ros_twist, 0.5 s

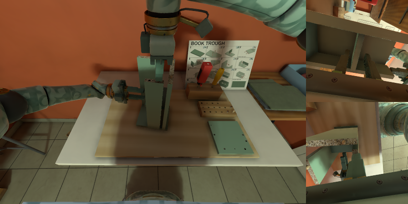R 420 -16 348, 2 1 -100, -100 0 -2, 0. L 510 52 179, -15 -99 1, -1 1 100, 35. Base. Head 0 50. Camera 145 0 558, 64 0 -76, 0 -100 0

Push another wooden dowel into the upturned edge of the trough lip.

right_twist: {linear: {x: 0.001, y: 0.000, z: 0.014}, angular: {x: 0.00, y: 0.00, z: 0.00}}
right_gripper: {position: 0.000}
left_twist: {linear: {x: 0.000, y: 0.000, z: 0.000}, angular: {x: 0.00, y: 0.00, z: 0.00}}
left_gripper: {position: 0.035}
cmd_vel: {linear: {x: 0.000, y: 0.000}, angular: {z: 0.000}}
head: {pan: 0.00, tilt: 0.00}
